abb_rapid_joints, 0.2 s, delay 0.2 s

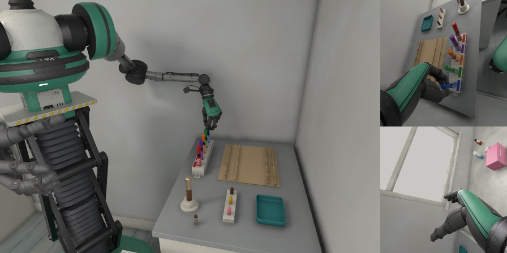R joints 0 0 4 121 36 -40 80, 535 -148 435, 59 79 17, 79 -53 -31, 96, tips 15 -12 123, 21 106 124, 4 106 125, -13 107 122, -28 104 102. L joints -30 39 41 88 64 -74 -54, 229 581 116, -25 9 -96, -91 32 27, 11, tips 15 -33 124, 24 -57 125, 5 -62 125, -10 -40 60, -21 -39 55. Torso joints 446. Base. Camera 931 -231 610, -65 64 -42, 71 70 -4
T_ROB_R: MoveAbsJ [0.1,-0.2,3.8,121.1,35.9,-39.9,80.0], vmax, fine, tool0;
T_ROB_R: g_MoveTo 96.0;
T_ROB_R: Set_thumb [15.0,-12.0,123.1];
T_ROB_R: Set_index [21.1,105.6,124.2];
T_ROB_R: Set_middle [4.0,106.2,125.3];
T_ROB_R: Set_ring [-12.5,106.7,121.6];
T_ROB_R: Set_little [-28.1,104.4,102.2];
T_ROB_L: MoveAbsJ [-29.6,38.7,40.5,87.9,64.5,-74.2,-54.3], vmax, fine, tool0;
T_ROB_L: g_MoveTo 11.4;
T_ROB_L: Set_thumb [15.4,-33.4,124.0];
T_ROB_L: Set_index [24.0,-57.3,124.8];
T_ROB_L: Set_middle [5.4,-62.4,124.9];
T_ROB_L: Set_ring [-9.7,-39.9,59.8];
T_ROB_L: Set_little [-21.5,-39.4,54.6];
Set_torso [445.6];
Set_base [0.0,0.0,0.0];

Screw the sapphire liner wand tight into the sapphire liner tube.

T_ROB_R: MoveAbsJ [0.2,-0.3,3.9,121.2,35.9,-39.9,80.1], vmax, fine, tool0;
T_ROB_L: MoveAbsJ [-26.3,25.1,44.3,99.6,34.0,-72.5,4.1], vmax, fine, tool0;
T_ROB_L: g_MoveTo 20.9;
T_ROB_L: Set_thumb [15.4,-29.4,124.0];
T_ROB_L: Set_index [24.1,-64.2,124.7];
T_ROB_L: Set_middle [6.4,-65.7,124.8];
T_ROB_L: Set_ring [-9.7,-39.9,61.8];
T_ROB_L: Set_little [-21.5,-39.5,56.6];
Set_base [0.1,0.0,0.0];
